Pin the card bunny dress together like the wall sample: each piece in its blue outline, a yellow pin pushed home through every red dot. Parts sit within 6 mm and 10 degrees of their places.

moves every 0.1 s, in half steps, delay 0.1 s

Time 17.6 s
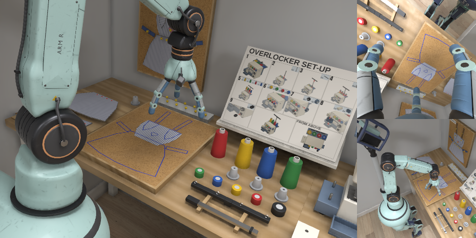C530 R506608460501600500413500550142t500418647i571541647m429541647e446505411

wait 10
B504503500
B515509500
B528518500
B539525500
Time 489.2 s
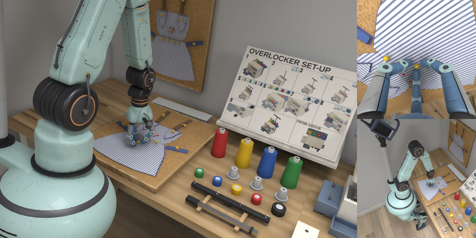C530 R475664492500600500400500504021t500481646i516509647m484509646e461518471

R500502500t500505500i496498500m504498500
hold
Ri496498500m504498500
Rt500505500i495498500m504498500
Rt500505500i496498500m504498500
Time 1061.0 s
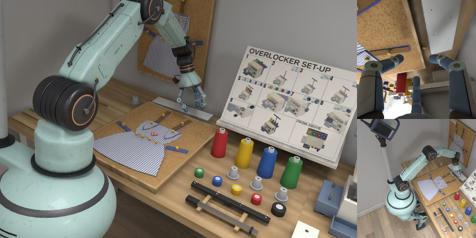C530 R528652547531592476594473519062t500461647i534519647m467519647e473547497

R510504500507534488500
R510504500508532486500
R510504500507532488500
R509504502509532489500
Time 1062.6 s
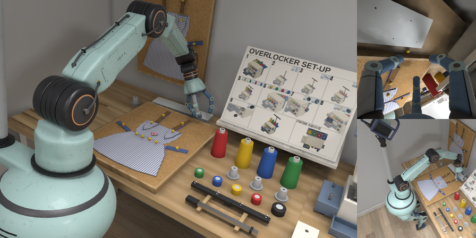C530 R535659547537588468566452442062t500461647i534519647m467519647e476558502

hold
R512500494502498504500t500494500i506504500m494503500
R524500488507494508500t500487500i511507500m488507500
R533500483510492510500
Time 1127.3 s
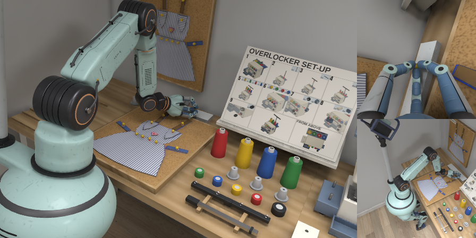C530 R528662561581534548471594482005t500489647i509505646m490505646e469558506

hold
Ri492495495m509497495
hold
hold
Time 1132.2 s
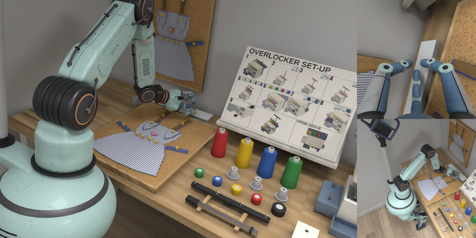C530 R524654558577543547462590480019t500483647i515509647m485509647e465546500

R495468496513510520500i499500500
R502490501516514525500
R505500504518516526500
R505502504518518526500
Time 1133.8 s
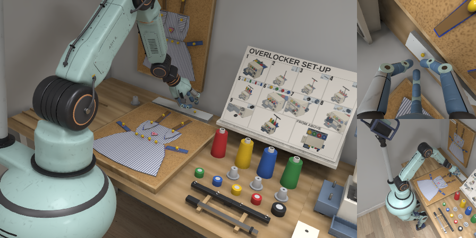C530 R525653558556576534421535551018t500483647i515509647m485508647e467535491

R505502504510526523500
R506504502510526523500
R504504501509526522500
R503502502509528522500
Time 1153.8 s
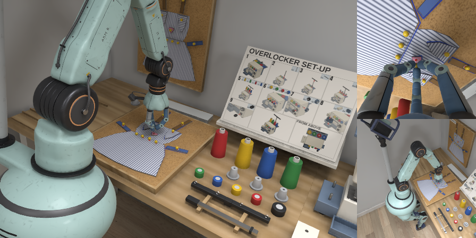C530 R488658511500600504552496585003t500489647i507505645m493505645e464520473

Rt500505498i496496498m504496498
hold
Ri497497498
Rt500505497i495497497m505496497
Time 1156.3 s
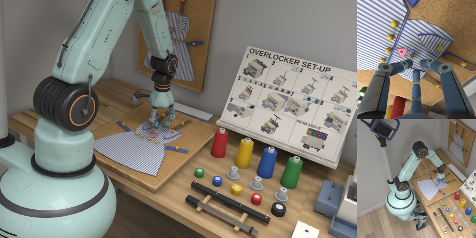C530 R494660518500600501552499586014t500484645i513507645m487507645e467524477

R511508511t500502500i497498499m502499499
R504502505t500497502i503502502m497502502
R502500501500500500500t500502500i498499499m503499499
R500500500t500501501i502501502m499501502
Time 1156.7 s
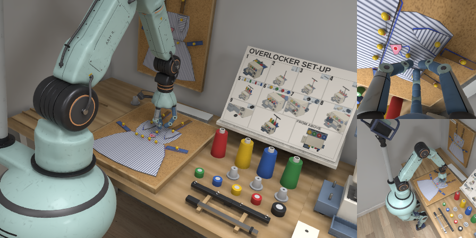C530 R495661519500600500552500585013t500484646i512507645m488507645e468526479

Rt500502500i498499500m502499500
Rt500499500i503501501m498501501
R500502500t500500501i501501501
R502512504
R501520508
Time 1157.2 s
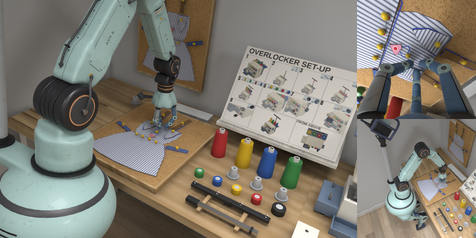C530 R496662519500600500552500585014t500485647i513508647m487508646e468526480

R501514506
hold
hold
hold
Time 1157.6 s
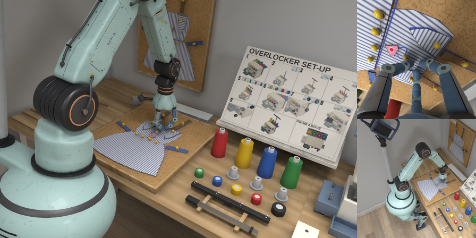C530 R496663520500600500552500585014t500485647i513508647m487508646e469528481

hold
R500502500
hold
R500502500
R500502500
hold
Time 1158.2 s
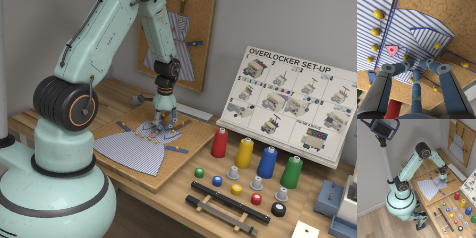C530 R496664520500600500552500585014t500485647i513508647m487508646e469528481

R500502500
hold
R500500500t500500499
hold
hold
hold
Rt500500501
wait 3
R500502500
hold
R500500500t500499500
hold
hold
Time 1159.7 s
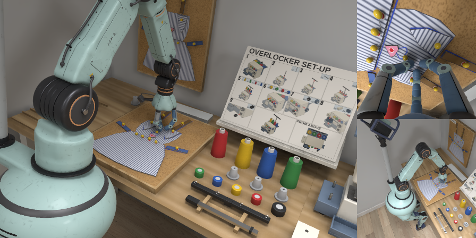C530 R496664520500600500552500585014t500485647i513508647m487508646e469528481

hold
hold
hold
R500486500500504500500t500499500i501500500m499500501
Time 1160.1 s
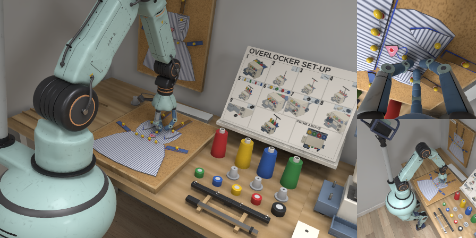C530 R496664520500600500552500585014t500485647i513508647m487508646e469528481

R497474498500510500500
R492482491500528500500t500499500m499500500
R489494489500546500500
R487498487500556500500
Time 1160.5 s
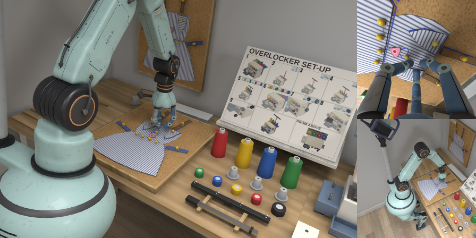C530 R494660519500600500568500573016t500484647i514508647m486508647e467525479

R487500485500558500500
R485500483500558500500
R487500485499554502500
R490500487499544502500
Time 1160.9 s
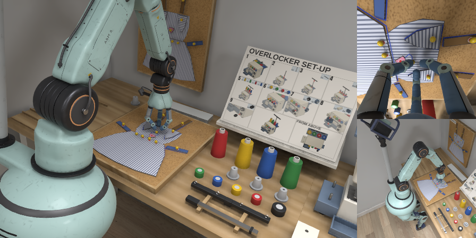C530 R491660515500600500593500538016t500484647i514508647m486508646e466524477

R493500490500532500500
R496498495500518500500
R498498499
hold
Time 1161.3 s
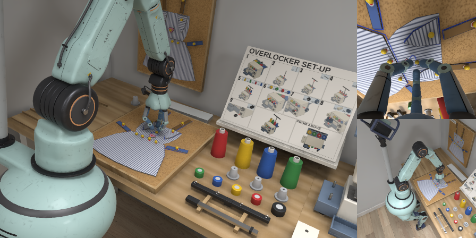C530 R490660514500600500597500523016t500484647i514508647m486508646e465523476

hold
R502514501
R502524501501498498500
R500518503
hold
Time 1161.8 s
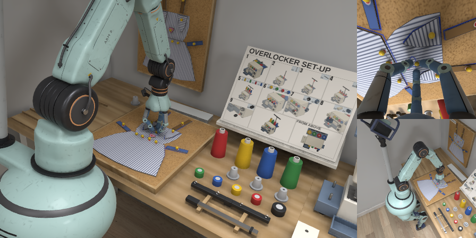C530 R490663514500600500597500524016t500484647i514508647m486508646e467525478

hold
hold
hold
R500502500
hold
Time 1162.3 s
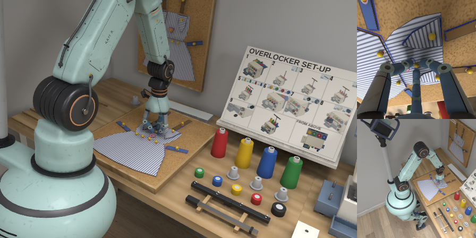C530 R490664514500600500597500524016t500484647i514508647m486508646e467525479

R500504500
hold
R500504500
hold
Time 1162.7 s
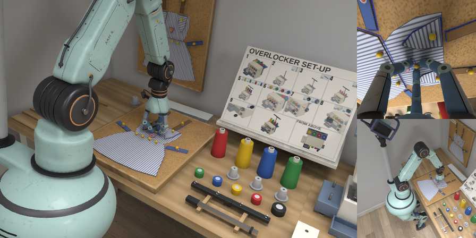C530 R490664514500600500597500524016t500484647i514508647m486508646e467525479

hold
hold
R501500498500494500500
R501500498500482500500
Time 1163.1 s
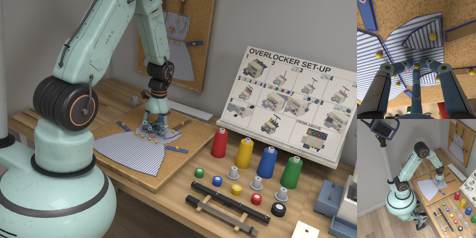C530 R490665514500600500597500526016t500484647i514508647m486508646e467525479

R500500500500476500500
R500500500500474500500
R500500500500474500500
R500500500500474500500
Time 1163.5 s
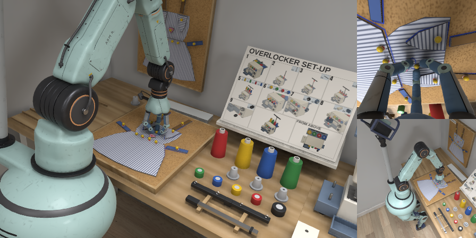C530 R490665514500600500590499544016t500484647i514508647m486508646e467525479

R500500500500474500500
R501500498500472500500
R501500498500472500500
R500500500500474500500
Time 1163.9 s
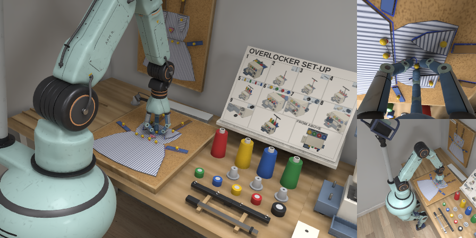C530 R490665514500600500579499561016t500484647i514508647m486508646e467525479

R500500500500480500500
hold
hold
hold
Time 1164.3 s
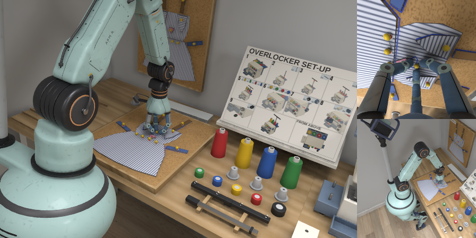C530 R490665514500600500573499568016t500484647i514508647m486508646e467525479

R502500501
hold
R502500501
R502500501
R502502501
hold
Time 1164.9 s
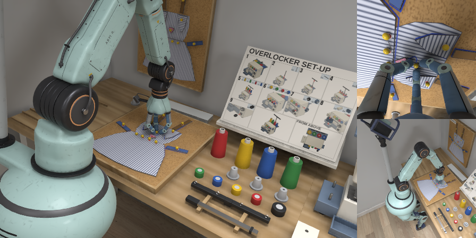C530 R491665514500600500573499568016t500484647i514508647m486508646e467526479

R500500500
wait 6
R500502497t500505500i495498500m504498500
hold
Rt500505500i495497500m504498500
Rt500506500i495497500m504498500
Rt500501499i499499499m501500499
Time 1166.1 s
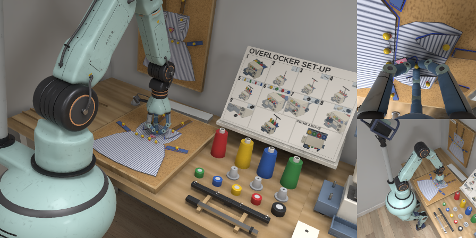C530 R491665514500600501573499568008t500488647i510506647m489506647e467525479

Rt500504498i494497497m505497497
Rt500507495i490494493m509494494
Rt500507496
Ri491495495m508495496
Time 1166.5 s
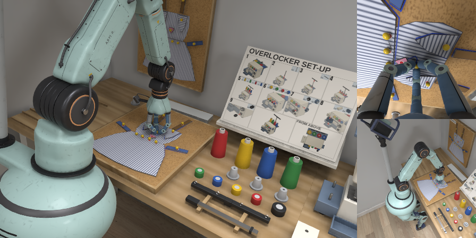C530 R491665514500600500573499568006t500490646i509505646m490506646e467526479

hold
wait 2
R500498500
R500492500
R502478501500496500500
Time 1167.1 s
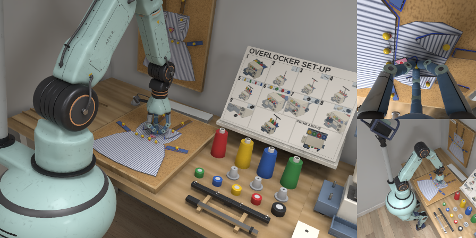C530 R491664514500600500573499568005t500490646i509505646m490505646e467525479

R503466502500492500500
R506472505499482502500
R511484509499470502500
R513490513500464500500
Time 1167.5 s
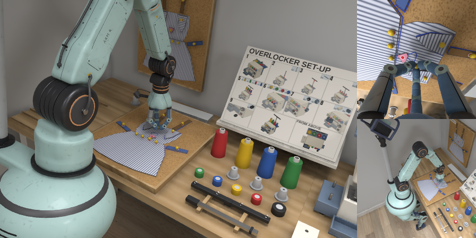C530 R492659515500600500566500575005t500490646i509505646m490505646e466523476

R511492511500464500500
R513492510500464500500m509496495
R513492510500464500500
R514492511500464500500
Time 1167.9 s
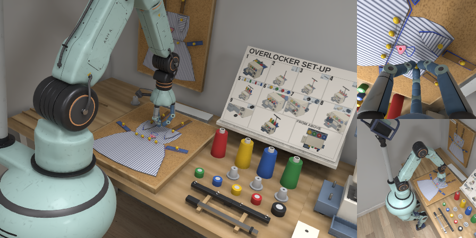C530 R495657517500600500543500591005t500490646i509505646m490506646e466523476

R513492510500466500500
R513492510500464500500
R513492510500464500500
R514492508500464500500
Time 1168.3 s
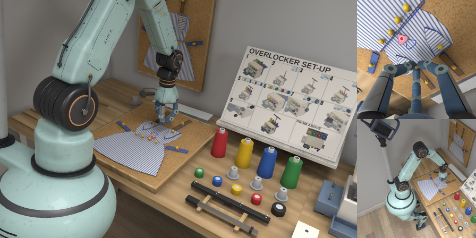C530 R497655519500600500516500599005t500490646i509505646m490506646e467523476

R514492511500464500500
R513492510500464500500
R513492510500466500500
R513492510500466500500
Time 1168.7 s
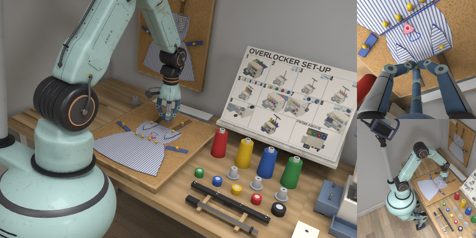C530 R500653521500600500489500599005t500490646i509505646m490506646e468524476

R513494510500464500500
R513492510500464500500
R513492510500464500500
R513492510500464500500
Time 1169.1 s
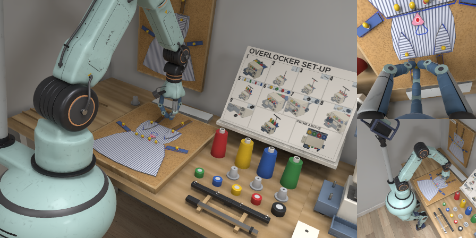C530 R503651523500600500463500593005t500490646i509505646m490506646e468524477

R514492511500464500500
R513492510500464500500
R513492510501464498500
R513494513502464497500
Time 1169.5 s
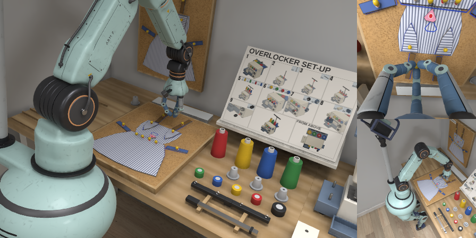C530 R506650526500600500439501579005t500490646i509505646m490506646e469525477

R513494513504466495500
R512496514503466492500
R511496516503466490500
R508498516505468486500
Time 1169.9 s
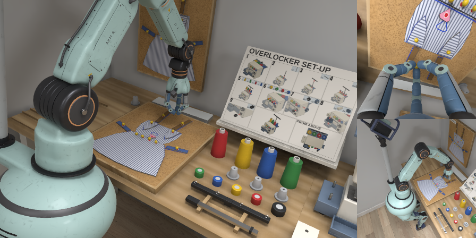C530 R509649529505600502420502560005t500490646i509505646m490506646e469525477

R511498516507468485500
R511498516505468484500
R508500516503468482500
R508500516503468482500
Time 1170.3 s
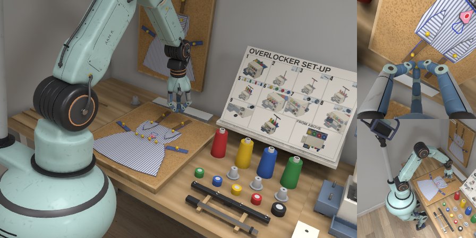C530 R511648532515599508409510539005t500490646i509505646m490506646e467524477

R509498517503470482500
R511500516502470481500
R511500516500470480500
R511500516500470480500
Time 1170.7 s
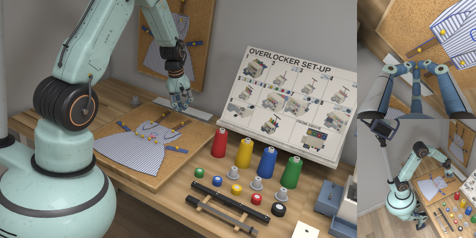C530 R514648536525596515404523517005t500490646i509505646m490506646e466524478

R511500516500470480500
R509500517499470479500
R511500519497472478500
R513504520498474476500
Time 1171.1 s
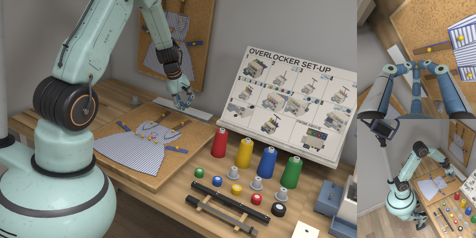C530 R516648540536591521407538495005t500490646i509505646m490506646e465524479

R513506520501476473500
R514510521502478471500
R516512525503480470500
R516514528504482468500
